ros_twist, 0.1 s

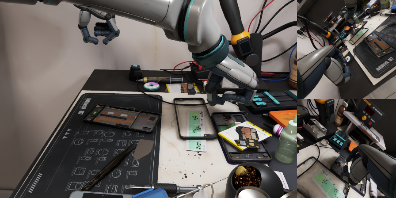R 772 -62 53, 0 10 -100, 99 -16 -1, 0, tips 18 34 104, 19 61 104, 7 36 87, -8 31 78, -18 32 70. L 546 193 131, 1 0 -100, -90 43 -1, 0, tips 17 -34 104, 19 -61 104, 7 -36 87, -9 -31 78, -18 -32 70. Camera 479 -483 330, 24 85 -47, 96 -28 -1

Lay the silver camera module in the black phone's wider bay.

right_twist: {linear: {x: 0.000, y: 0.001, z: 0.000}, angular: {x: 0.00, y: 0.00, z: 0.00}}
right_gripper: {position: 0.000}
right_thumb: {thumb_x: 0.000, thumb_y: 0.000, thumb_z: 0.000}
right_index: {index_x: 0.000, index_y: 0.000, index_z: 0.000}
right_middle: {middle_x: 0.000, middle_y: 0.000, middle_z: 0.000}
right_ring: {ring_x: 0.000, ring_y: 0.000, ring_z: 0.000}
right_little: {little_x: 0.000, little_y: 0.000, little_z: 0.000}
left_twist: {linear: {x: 0.000, y: 0.001, z: 0.000}, angular: {x: 0.00, y: 0.00, z: 0.00}}
left_gripper: {position: 0.000}
left_thumb: {thumb_x: 0.000, thumb_y: 0.000, thumb_z: 0.000}
left_index: {index_x: 0.000, index_y: 0.000, index_z: 0.000}
left_middle: {middle_x: 0.000, middle_y: 0.000, middle_z: 0.000}
left_ring: {ring_x: 0.000, ring_y: 0.000, ring_z: 0.000}
left_little: {little_x: 0.000, little_y: 0.000, little_z: 0.000}
